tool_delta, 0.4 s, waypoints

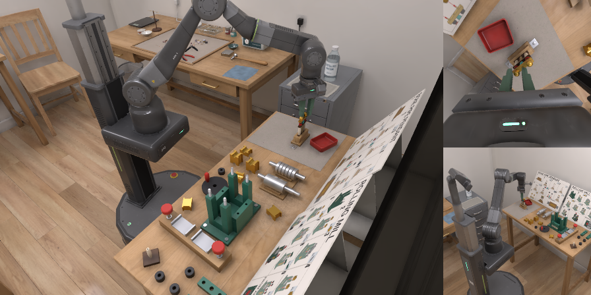R 265 637 935, 0 100 0, -96 0 -27, 19. Base. Camera 753, -5 64 77, 100 7 0

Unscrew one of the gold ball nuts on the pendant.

R500500500501501603500 B500500500
